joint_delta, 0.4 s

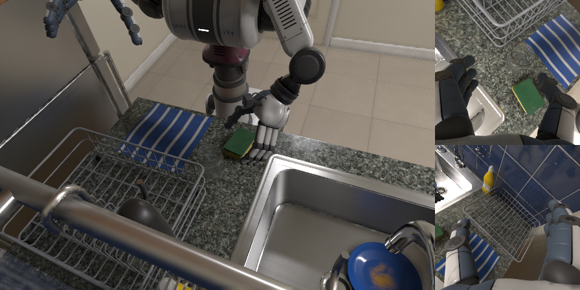R joints 168 28 59 108 102 44 -62, 563 -29 424, 77 34 -53, 60 -68 43, 126, tips 0 -75 145, 23 74 147, 0 74 147, -23 74 147. L joints 160 -15 -32 128 87 -64 -39, 514 233 140, 44 -50 -75, -69 -72 7, 104, tips 0 61 145, 23 -60 146, 0 -60 146, -23 -60 146. Torso joints 182. Camera 922 402 675, -55 -31 -78, -39 91 -9

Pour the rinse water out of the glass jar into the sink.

R500501500501500500500500 L529511596535559557411501t500500499i500500500m500500500r500500500
